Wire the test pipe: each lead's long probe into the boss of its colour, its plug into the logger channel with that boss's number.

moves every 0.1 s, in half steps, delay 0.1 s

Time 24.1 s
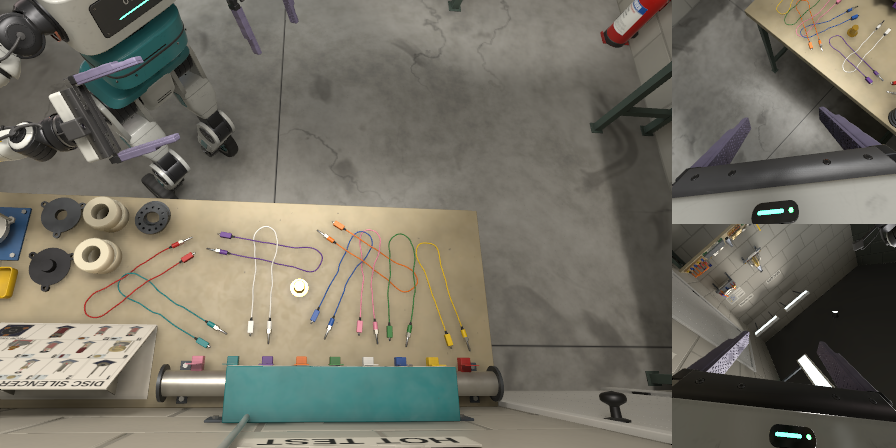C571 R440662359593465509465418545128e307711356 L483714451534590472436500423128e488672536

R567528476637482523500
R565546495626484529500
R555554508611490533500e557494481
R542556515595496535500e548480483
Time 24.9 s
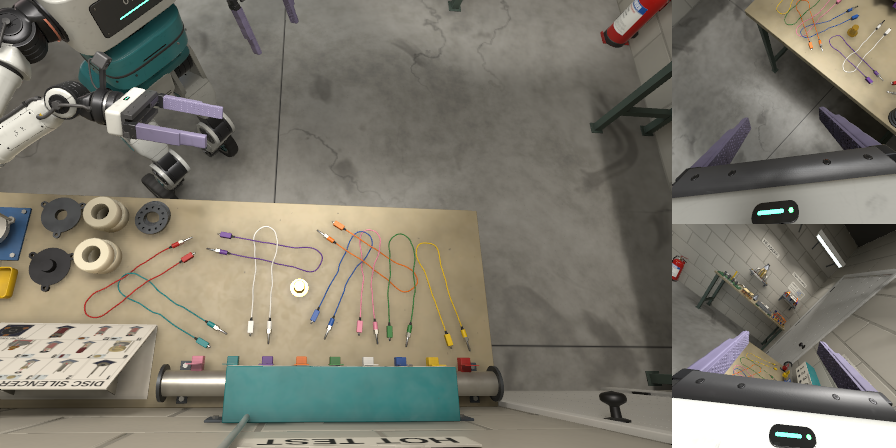C571 R459683362598513488497450414128e326706348 L483714451534590473436500423128e488672536

R483570533559518543500e529454495 Le500502500
R470568533552522544500e526452498
R459564529545524541500e521452501
R450560524536528540500e517454502
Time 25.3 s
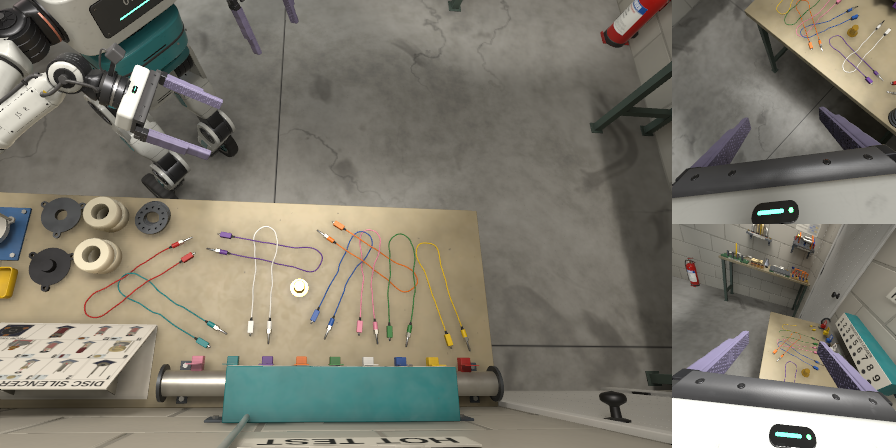C571 R452699370585552487489493401128e333693347 L483714451534590472436500423128e488672536

R443554519531530540500e516452505 L500500500
R440544514525530536500e511452507
R439536509519530534500e511456507
R438530505515530532500e512458509
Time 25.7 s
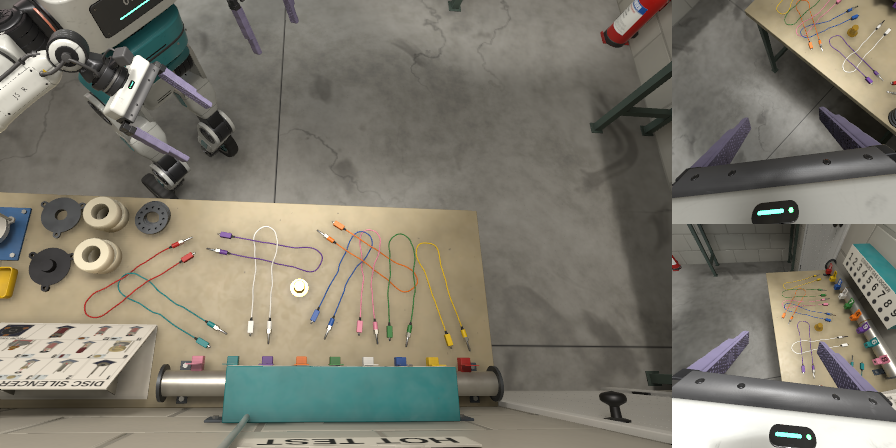C571 R441708373567573483469507405128e335685348 L483714451534590472436500423128e488672536

R438524502512530529500e507462509
R442518500507528525500e506468508
R449512499504524522500e506472508
R455508497503520518500e503478508
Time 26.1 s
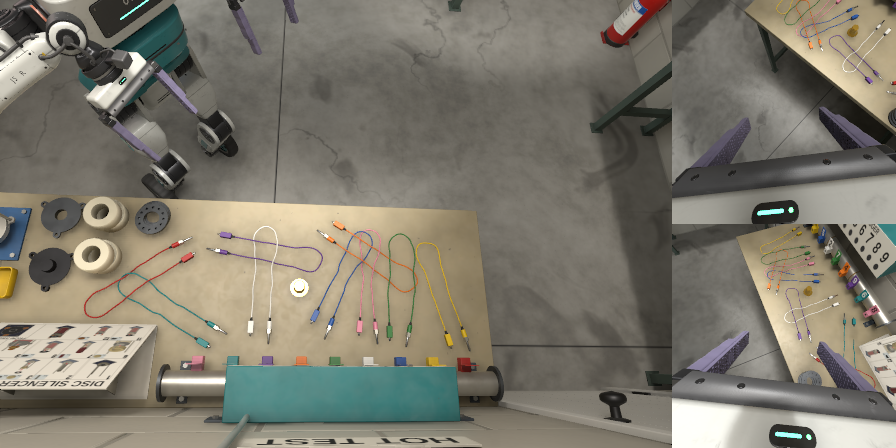C571 R426713374544586476446504416128e337676350 L483714451534590472436500423128e488672536

R463504498503518513500e502482506
R472502499500514510500e501484504
R480502498499508508500e501488504
R489502499501504504500
